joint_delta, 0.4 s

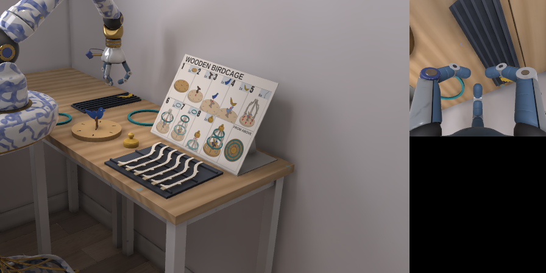R joints -7 46 22 89 -21 49 2, 542 201 897, -1 1 -100, 82 57 0, 30, tips 0 -23 132, 20 11 132, -20 12 132. Torso joints 565. Base. Camera -386 -1460 1478, 60 70 -38, 78 -63 6

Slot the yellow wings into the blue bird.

R450648489243496602469501t500499501i500500500m500500500 B500500500
